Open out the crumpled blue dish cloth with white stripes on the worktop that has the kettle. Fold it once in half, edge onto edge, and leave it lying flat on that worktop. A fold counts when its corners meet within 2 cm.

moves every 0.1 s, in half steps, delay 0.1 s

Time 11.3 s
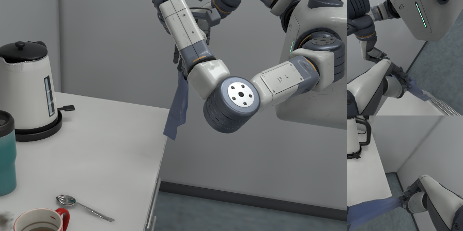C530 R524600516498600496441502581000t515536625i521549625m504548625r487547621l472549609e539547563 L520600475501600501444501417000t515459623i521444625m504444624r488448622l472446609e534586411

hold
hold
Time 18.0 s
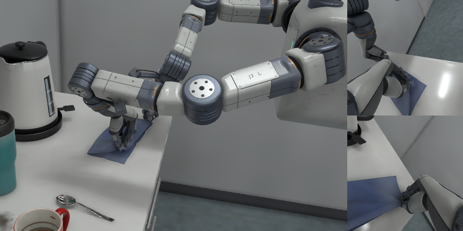C530 R497652509498600498459501591000t515536625i521549625m504548625r487547621l472549609e529579546 L483651470499600500430499429000t515459623i521444625m504444625r488449622l472446609e524598436

hold
R495502497502496501500 L500502494500496500500
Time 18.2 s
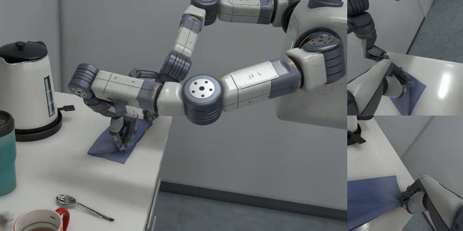C530 R497652509498600498459501591000t515536625i521549625m504548625r487547621l472549609e529579546 L483651470499600500430500429000t515459623i521444625m504444625r488449622l472446609e524598436

R492504494504490501500e501512496 L503504489501494498500
R494508491504490499500e501518498 L505508488501494498500
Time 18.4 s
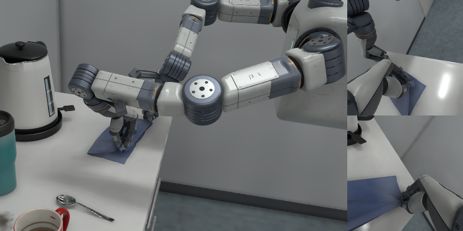C530 R496652508498600499455500589000t515536625i521549625m504548625r487547621l472549609e529580545 L483652469500600500432500427000t515459623i521444625m504444625r488449622l472446609e525598435

R495512495504494499500e502520493 L504512491
R497512497e503520495 L501512496502498499500
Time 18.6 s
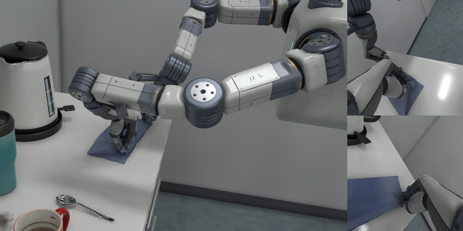C530 R495653508498600500453499589000t515536625i521549625m504548625r487547621l472549609e529583545 L484653469501600501433501426000t515459623i521444625m504444625r488449622l472446609e526599434

R499514498502498499500e503520495 L499512498i500503499
R500510500e501514498
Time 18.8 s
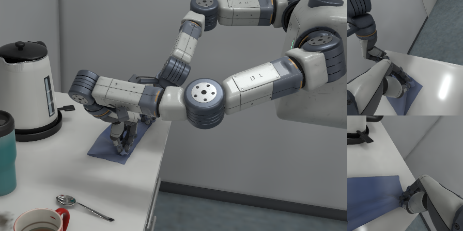C530 R495654508499600501453498588000t515536625i521549625m504548625r487547621l472549609e530585544 L484654468501600501433502426000t515459623i521444625m504444625r488449622l472446609e526599435

Re500504500 L500502500
hold
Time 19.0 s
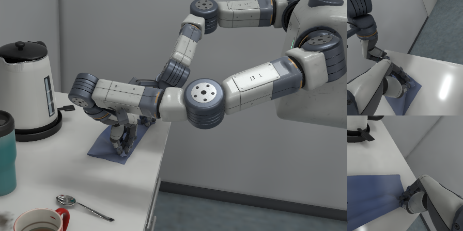C530 R495655508499600501452498588000t515536625i521549625m504548625r487547621l472549609e530585544 L484655468501600502433502426000t515459623i521444625m504444625r488449622l472446609e526599435

hold
Ri500495498
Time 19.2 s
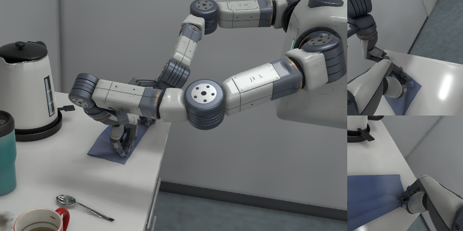C530 R495655508499600501452498588000t515536625i521549625m504548625r487547621l472549609e530585544 L484655468501600502433502426000t515459623i521444625m504444625r488449622l472446609e526599434

Rt501505498i500502500m500504500r499506501l499506501 L499500498t500503500i500498500m500497500r499495500l500495501
R501500502t500494499i500513501m500514501r500514501l499516501 Lt500512502i500491501m500490501r499486501l499491501
Rt500488499i500521501m500518501r499521501l500524500 Lt500518502i500486501m500488501r500481501l500483500
